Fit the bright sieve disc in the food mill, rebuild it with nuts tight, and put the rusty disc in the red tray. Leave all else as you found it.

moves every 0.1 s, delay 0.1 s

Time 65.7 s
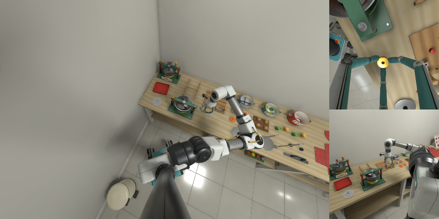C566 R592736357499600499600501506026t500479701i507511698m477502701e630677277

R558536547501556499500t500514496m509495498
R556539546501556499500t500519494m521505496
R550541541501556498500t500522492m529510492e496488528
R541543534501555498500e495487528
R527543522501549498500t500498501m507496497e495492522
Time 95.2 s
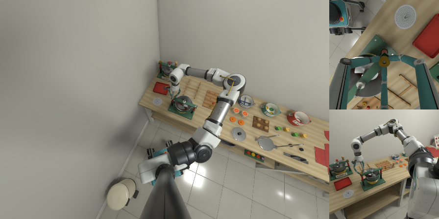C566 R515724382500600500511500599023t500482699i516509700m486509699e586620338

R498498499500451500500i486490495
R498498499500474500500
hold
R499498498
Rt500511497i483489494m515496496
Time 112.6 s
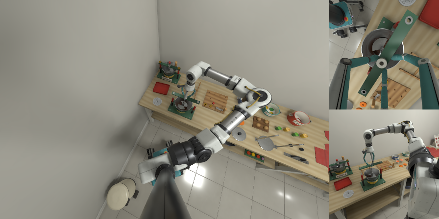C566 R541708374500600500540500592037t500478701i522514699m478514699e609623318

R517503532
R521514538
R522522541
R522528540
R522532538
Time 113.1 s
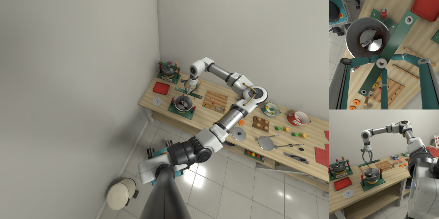C566 R549713390500600499540501592037t500478701i522514699m478514699e605623323

R521535536
R520537535
R518539533e483513521
R517541531e480511522
R517543529e477511523
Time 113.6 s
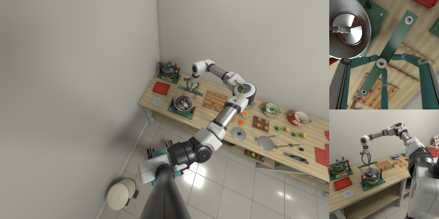C566 R557729404500600499540501592037t500478701i522514699m478514699e600627330

R516543528e476516524
R516544528e475521524
R514542527e472522525
R511534520e472513521
R507523513e474505517
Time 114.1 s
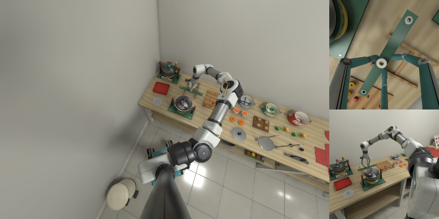C566 R564748417500600499540501592037t500478701i522514699m478514699e589633339

R503516506e475499514
R502513504e474498513
R497516500499500501500e463495516
R499514502500500501500e449491520
R503509504501501500500e449491517
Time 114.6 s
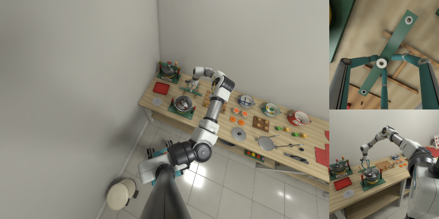C566 R565757420499600498540502592037t500478701i522514699m478514699e577632346

R506502505503501499500e467495510
hold
hold
hold
hold
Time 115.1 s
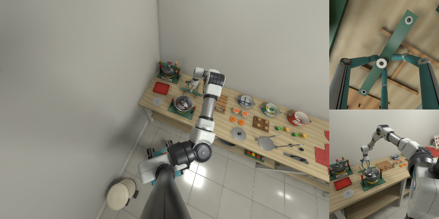C566 R567759422500600501540500592037t500478701i522514699m478514699e564628350

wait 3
R499497498
hold
hold
R500497498
hold
hold
R499498496
R498501489500501499500e507503499
R498505481499502499500e511502497
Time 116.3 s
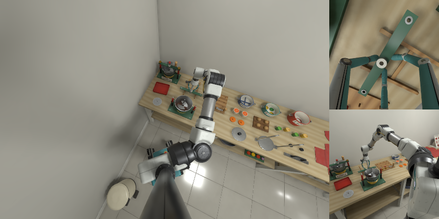C566 R567759421500600500540500591037t500478701i522514699m478514699e564627350

R497510479499503500500e515505496
R498514481500503500500e515510498
R498514488500502500500e512514500
R499512493
R499506497
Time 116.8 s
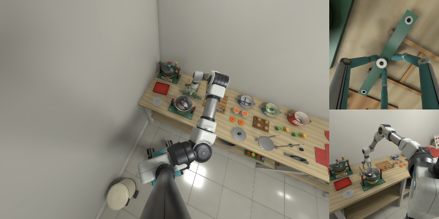C566 R567764415500600500544500590037t500478701i522514699m478514699e569628348

hold
hold
hold
R499499499t500501499i501500500m499500500
Rt500499500i500499500m500500501
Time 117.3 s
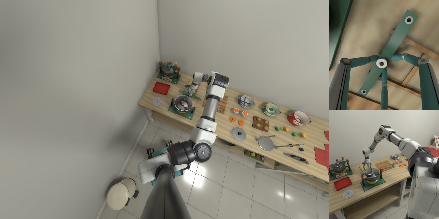C566 R567766414500600500544500590036t500478701i522514699m478514699e570629349

Ri501500500m499500500
Rt500499500i502500500m499500500
Rt500499500i502501500m498500499
Rt500498500i503501500m497501500
Rt500490499i508504500m491504500
R499497498t500486498i512506500m487506500
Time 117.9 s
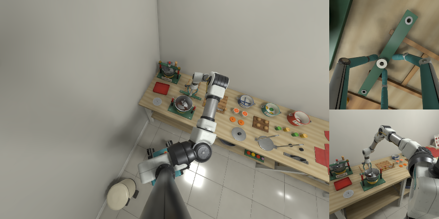C566 R567766415500600500544500590043t500475701i525516699m476515699e570630349

R499489498e507500497
R500478498500502500500i505502500m496502500e512495494
R499464498501513500500t500499500i500499500m501499500e516486490
R499454496500527500500i498498500m503498500e518480486
R495448492500544500500e520476483
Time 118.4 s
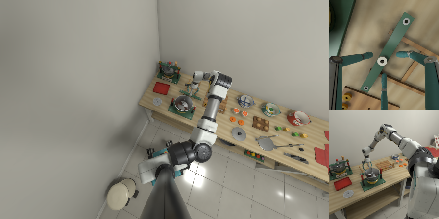C566 R567761414500600500547500588068t500461699i536521699m465521699e572626346

R492448487499555500500e519475481
R489450482500561500500e520475479
R487452478500563500500e519475478
R485453475500563500500e521478477
R484454474499564500500e519479477
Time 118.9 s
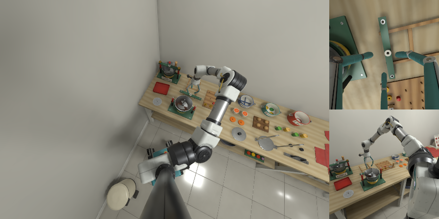C566 R564740409500600500595500531065t500461699i534520699m467519699e581613337

R483456472499564500500e517481477
R481458470499564500500e512479477
R480460468499564500500e511479477
R479462465499564500500e511481477
R478465464499564500500e513485477
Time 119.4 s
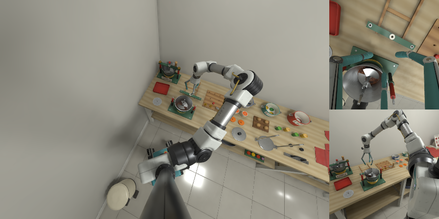C566 R556721398500600500581500442065t500461699i534520699m467519699e587602326

R477468462499564500500e512486477
R475472461500564500500e510487478
R474477459500564500500e510490480
R474485459499564500500e510495484
R476494462499564500500e508498490
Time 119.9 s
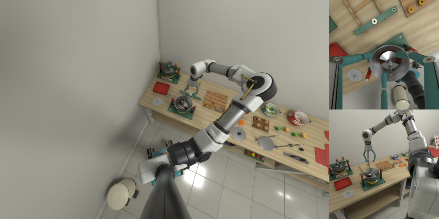C566 R546709382500600501501501400065t500461699i534520699m467519699e591594316

R482506471499564500500e504501498
R489515482499560500500e503506504
R495515491499543500500e502507506
Re503507504
hold
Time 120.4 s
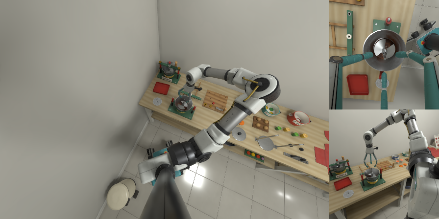C566 R540711372500600500424500436065t500461699i534520699m467519699e593593314

hold
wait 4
R499499499
hold
hold
R498511498501500500500
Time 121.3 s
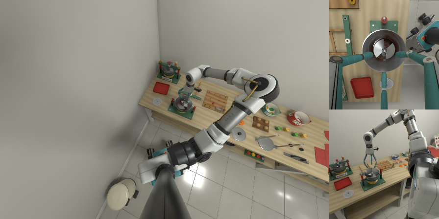C566 R540712371500600500420500440065t500461699i534520699m467519699e592594315

R497524498
R498543498
R499553500
R499554499
R499548499
